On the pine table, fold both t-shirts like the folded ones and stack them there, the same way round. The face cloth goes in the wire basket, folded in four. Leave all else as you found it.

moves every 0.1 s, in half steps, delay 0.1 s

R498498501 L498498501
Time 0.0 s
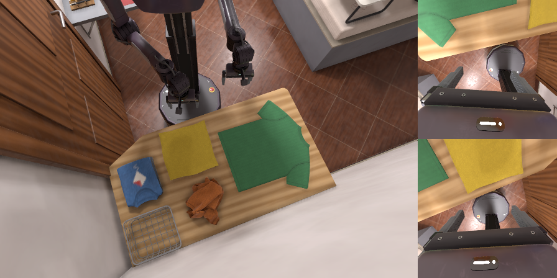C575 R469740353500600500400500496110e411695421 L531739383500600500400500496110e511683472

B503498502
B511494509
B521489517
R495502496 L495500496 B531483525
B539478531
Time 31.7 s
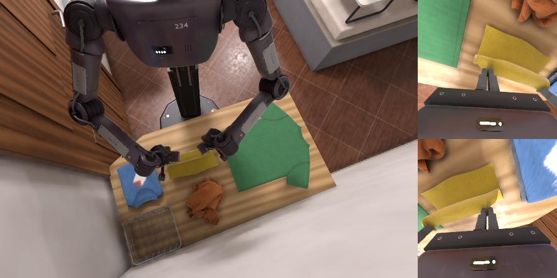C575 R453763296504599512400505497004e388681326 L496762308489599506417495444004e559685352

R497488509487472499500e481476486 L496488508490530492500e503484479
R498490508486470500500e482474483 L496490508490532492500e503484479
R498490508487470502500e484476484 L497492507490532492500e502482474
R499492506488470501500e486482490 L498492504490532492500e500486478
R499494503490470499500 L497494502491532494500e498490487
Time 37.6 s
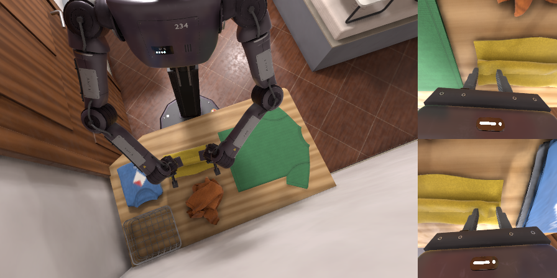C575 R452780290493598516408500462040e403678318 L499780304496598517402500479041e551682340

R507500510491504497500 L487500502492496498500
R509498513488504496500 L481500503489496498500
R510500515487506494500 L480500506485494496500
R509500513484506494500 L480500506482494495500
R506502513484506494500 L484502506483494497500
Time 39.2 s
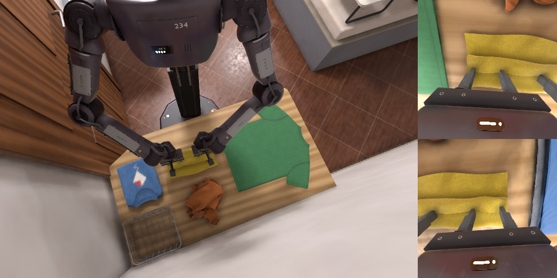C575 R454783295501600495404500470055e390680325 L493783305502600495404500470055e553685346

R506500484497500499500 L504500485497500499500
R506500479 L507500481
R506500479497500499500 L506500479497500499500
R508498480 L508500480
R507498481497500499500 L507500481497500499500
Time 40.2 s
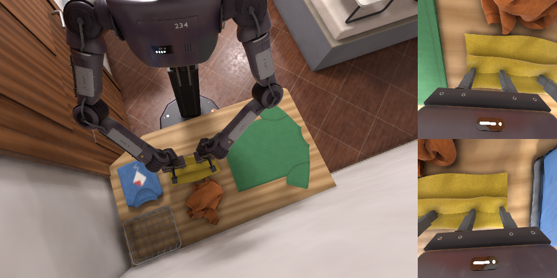C575 R457783285503600492404500470055e395680322 L495784296503600492404500470055e552684343

hold
R496490505498500501493 L502490506500500500494
R493480507 L501480509
R491478508 L501478512
R493480507500500500504 L502480511e509494496
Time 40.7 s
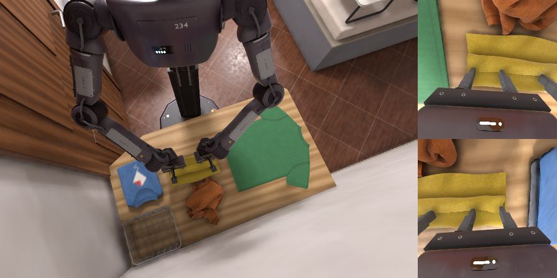C575 R457782285502600492405499470055e393680322 L496782297502600492404500470055e553684343

R496486505e494492494 L501486509
L499494503
hold
hold
hold
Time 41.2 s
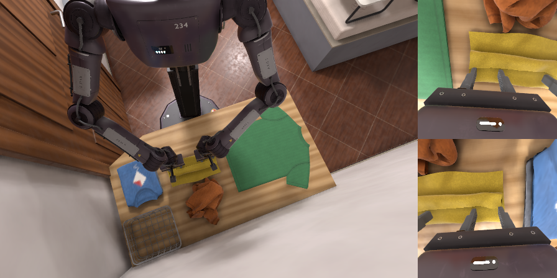C575 R456779286502600492404499470049e391678322 L496779298503600492404500470049e554683343

R499498503
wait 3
Re500514514
Re501528531
R501500504e503532537
Re505532537
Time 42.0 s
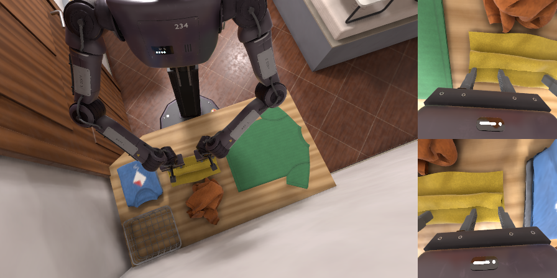C575 R456779286502600492404500470049e391682325 L496779298503600492404500470049e554683343

Re507530539
R501498502499500498500e509528539
Re512526540
Re514526539
R498500501e514522532
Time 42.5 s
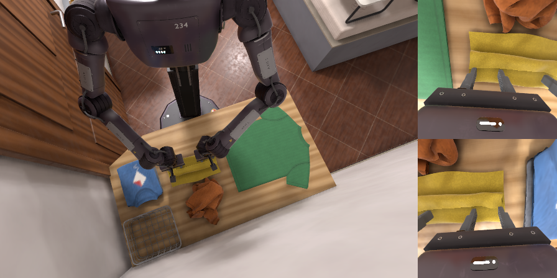C575 R456779286503600492405500470049e392690336 L496779298503600492404500470049e554683343

hold
hold
R501498502
hold
hold
Le497508509
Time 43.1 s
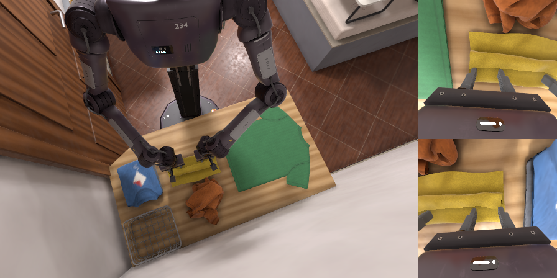C575 R456779286503600491404500470049e393693341 L496779298503600492404500470049e554683343

L498498501e491524530
Le487534542
Le485534546
Le481532547
L499500503e479528548
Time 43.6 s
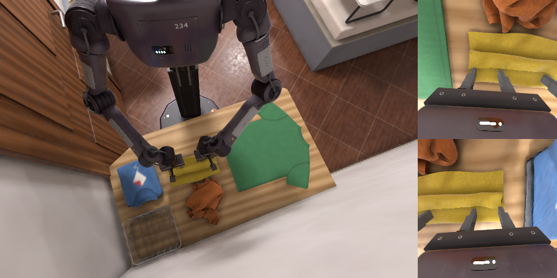C575 R456779286503600491405500470049e393693341 L496779298502600492404500470049e552689352

Le478526546
Le477524544
Le476522543
Le476518540
hold
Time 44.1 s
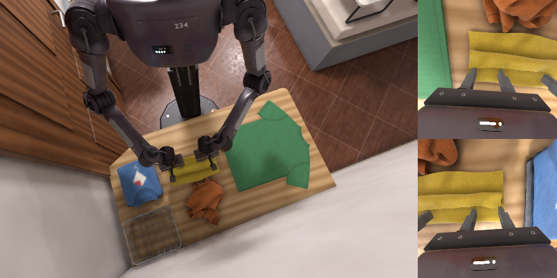C575 R456779286503600491404500470049e393693341 L496779298502600492404500470049e546696365

L501498502
hold
hold
hold
hold
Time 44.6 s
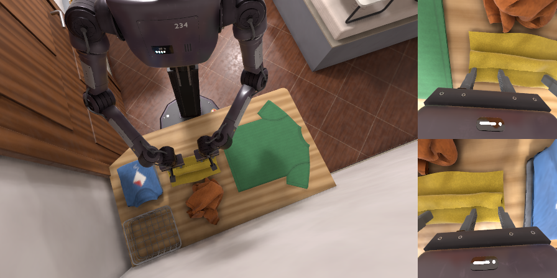C575 R456779286503600491404500470049e394693341 L496779298503600492405500470049e544698368

R501498502e516514523
Re527526547
Re528526553
Re528522549
Re528518546
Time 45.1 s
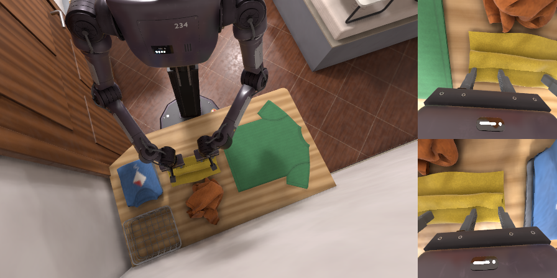C575 R456779286503600492405500470049e398697349 L496779298503600492405500470049e544698368

Re528516542
Re527512537
Re528510534
Re527506530
Re527504526
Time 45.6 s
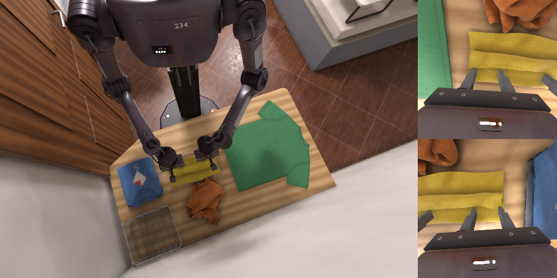C575 R456779286503600492404501470049e405701361 L496779298503600492405500470049e544698368

Re527504523
Re527504518
hold
hold
hold
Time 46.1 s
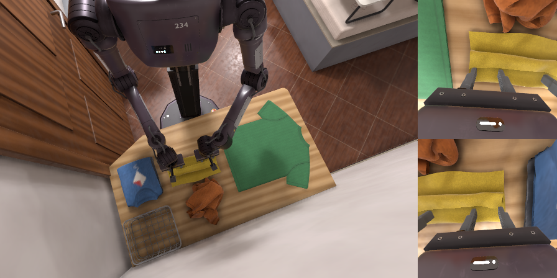C575 R456779286503600492404500470049e411702368 L496779298503600492405500470049e544698368

Le496502505
Le486506519
L498498501e478510529
R498498504 Le475512531
Le475510531
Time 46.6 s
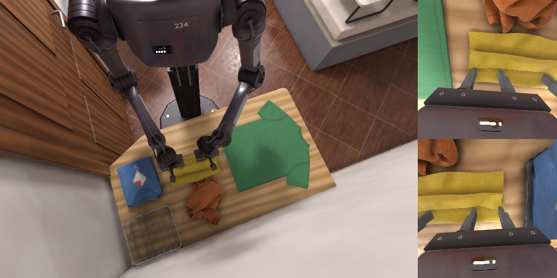C575 R456779286503600491404500470049e411702368 L496779298502600492405500470049e541699372

Le476508528
Le476506525
Le478504522
Le484502516
hold
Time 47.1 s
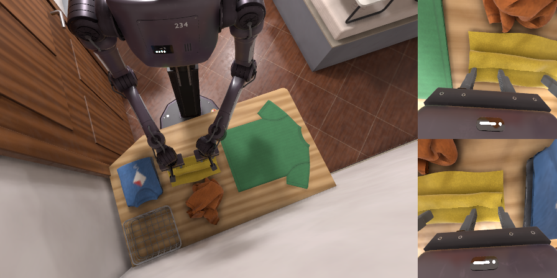C575 R456779286503600491405500470049e411702368 L496779298502600492405500470049e534701379

hold
hold
R496500508494500499500 L500500507493500497500
R490500514489500498500 L501500516487502494500
R484502523482502495500 L501500523479502494500
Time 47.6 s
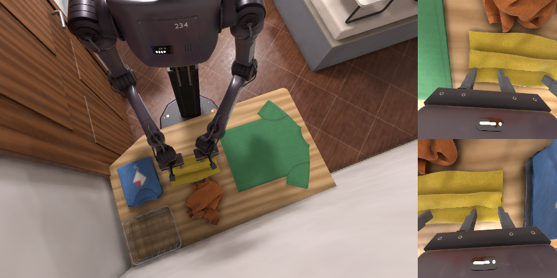C575 R455779287503599489404500470049e410702369 L496779299504599489404501470049e535701381

R482502524476502492500 L501502526475502495500
R486504522473502492500 L501504523474502493500
R490506514476502492500 L501506516474502493500
R493512507482500495500 L501512509481500493500
R497516502488500496500 L499518503489500495500
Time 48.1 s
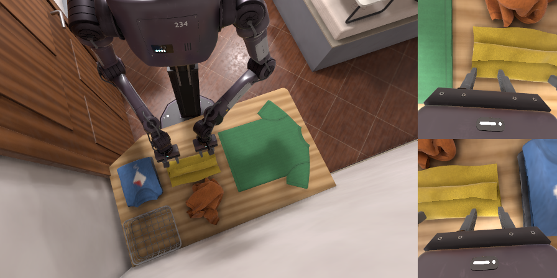C575 R451780292509594468404500472049e398700379 L496780304509594467404500472049e552697380

R499518503 L500518500494500499500
R501516504 L499514503
R499508503 L499508503
hold
R499502503
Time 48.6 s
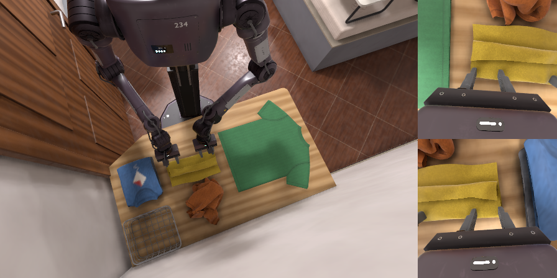C575 R451784292511593464404500472049e396700380 L496784304511592463404500472049e553696378

hold
R499502503501500502497 L501500502500500500497
R501502502 L499500503
R502502503 L498502501
R505502504500500500496 L494502499500500500496
R506502506500500500497 L493500500500500500497
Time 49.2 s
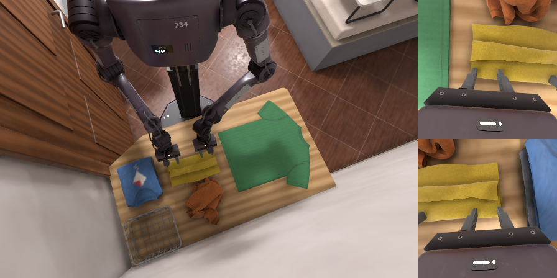C575 R452784292510593464404500472044e397700380 L496784304510592463404500472045e552696378

R506500506 L493500500
R508500504500500500497 L493502500502502499497
L493502500
R504502502500500500497 L493500500500500500497
hold
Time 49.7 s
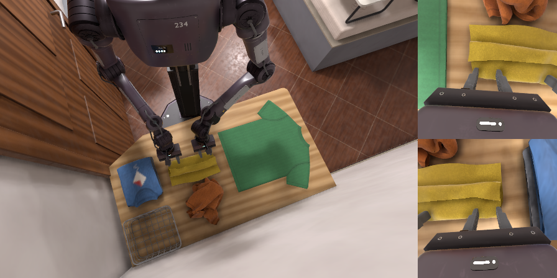C575 R453784293510593464404500472037e397700380 L494784303511593464404500472037e551697377

R501500502500500500497 L498502501500500500497
hold
R499500503500500500497 L499500503500500500497
R499500503500500500492 L499500503500500500492
hold
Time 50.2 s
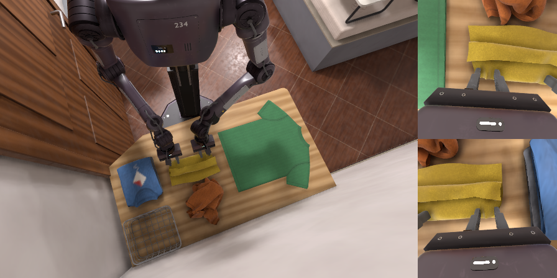C575 R454784293510593464404500472026e397700380 L494784303511592463404500472026e551697377

R498502501500500500492 L501502502500500500492
hold
R500500500500500500492 L502502503500500500492
hold
R498502501500500500495 L501502502502500499496
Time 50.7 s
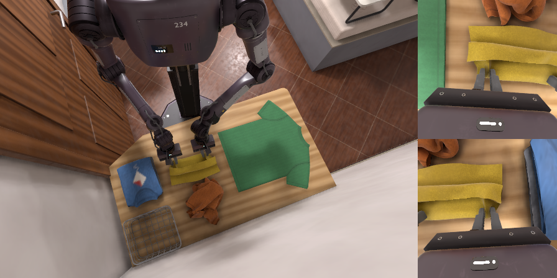C575 R454784293510593464404500472013e397700380 L494784303510592463404499472011e551697377

hold
R497502499 L501502502500500500497
hold
R498502501501500502496
hold
